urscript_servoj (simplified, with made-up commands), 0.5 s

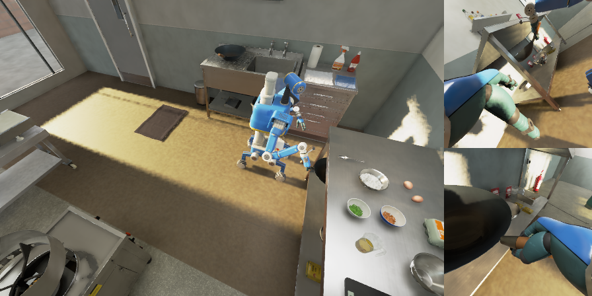R joints -8 25 10 140 1 -102 86, 430 -382 365, 43 18 -88, 22 -97 -9, 0, tips 14 45 122, 21 50 125, 4 48 122. L joints -41 21 14 134 87 -63 -68, 295 225 294, 30 -36 -88, -57 67 -47, 96, tips 15 12 123, 21 -106 124, 4 -106 125. Torso joints 258. Base. Camera 115 -1554 1724, -28 60 -75, 92 40 -2
right: servoj([-0.1445, 0.4372, 0.1736, 2.4370, 0.0149, -1.7883, 1.5064])
right: rq_move(255)
right: set_thumb([0.014, 0.045, 0.122])
right: set_index([0.021, 0.050, 0.125])
right: set_middle([0.004, 0.048, 0.122])
left: servoj([-0.7139, 0.3655, 0.2530, 2.3361, 1.5240, -1.0983, -1.1860])
left: rq_move(0)
left: set_thumb([0.015, 0.012, 0.123])
left: set_index([0.021, -0.106, 0.124])
left: set_middle([0.004, -0.106, 0.125])
set_torso([0.258])
set_base([0.000, 0.000, 0.0000])

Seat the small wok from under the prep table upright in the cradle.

right: servoj([-0.1833, 0.4182, 0.1855, 2.4550, 0.0102, -1.7128, 1.5231])
right: set_thumb([0.022, 0.074, 0.105])
right: set_index([0.018, 0.023, 0.108])
right: set_middle([0.005, 0.042, 0.118])
left: servoj([-0.7143, 0.3645, 0.2534, 2.3343, 1.5258, -1.0981, -1.1892])
set_base([-0.126, -0.002, 0.0000])
